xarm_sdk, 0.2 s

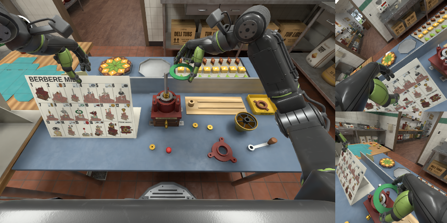R 493 -54 316, -20 42 -88, 89 45 1, 59, tips 15 -3 124, 15 97 125, 6 45 62, -10 43 56, -22 42 51. L 443 275 342, 0 0 -100, -100 0 0, 42, tips 15 -18 125, 24 -75 126, 6 -75 125, -9 -40 66, -21 -39 60. Base. Head 0 54. Camera 96 1 618, 58 0 -81, 0 -100 0
right.set_servo_cartesian([493.4, -54.2, 315.6, 179.1, -27.8, 117.4])
right.set_gripper_position(523)
right.move_thumb(14.9, -2.8, 124.4)
right.move_index(15.1, 97.4, 125.4)
right.move_middle(6.2, 45.2, 62.3)
right.move_ring(-10.0, 43.3, 55.9)
right.move_little(-21.8, 41.8, 51.1)
left.set_servo_cartesian([443.0, 275.0, 341.9, 180.0, -0.2, -89.9])
left.set_gripper_position(376)
left.move_thumb(14.9, -17.8, 124.8)
left.move_index(24.2, -75.2, 125.7)
left.move_middle(6.1, -75.5, 125.2)
left.move_ring(-9.4, -40.0, 65.6)
left.move_little(-21.4, -38.7, 59.7)
base.move(0.0, 0.0, 0.0)
head.move(0.1, 54.4)

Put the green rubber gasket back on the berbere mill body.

right.set_servo_cartesian([503.6, -8.9, 322.5, 178.5, -28.0, 119.7])
right.set_gripper_position(388)
right.move_thumb(15.5, 10.2, 125.6)
right.move_index(15.4, 84.0, 127.0)
right.move_middle(6.3, 44.4, 62.8)
right.move_ring(-10.2, 43.6, 55.6)
right.move_little(-21.2, 40.9, 51.8)
left.set_servo_cartesian([442.7, 275.5, 341.9, 180.0, -0.2, -89.9])
left.move_thumb(14.6, -18.4, 124.5)
left.move_index(24.2, -75.0, 125.7)
left.move_middle(6.0, -75.6, 125.3)
left.move_ring(-9.5, -40.4, 65.7)
left.move_little(-21.2, -38.6, 59.7)
